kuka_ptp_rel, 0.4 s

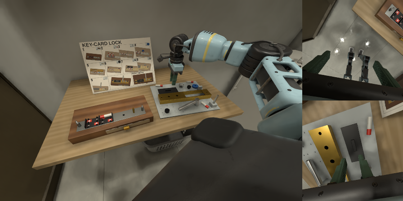R joints 133 67 -103 80 -85 89 -45, 534 -510 88, 0 0 -100, 84 -54 0, 31. L joints 153 39 -88 113 -59 100 -103, 404 154 283, 0 0 -100, 0 -100 0, 110. Torso joints 345. Base. Head -40 43. Camera 198 -54 450, 55 -47 -69, -65 -76 0

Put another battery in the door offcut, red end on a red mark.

R: PTP_REL {A1 -2.41, A2 1.04, A3 1.70, A4 -16.18, A5 -0.60, A6 0.70, A7 -14.73}
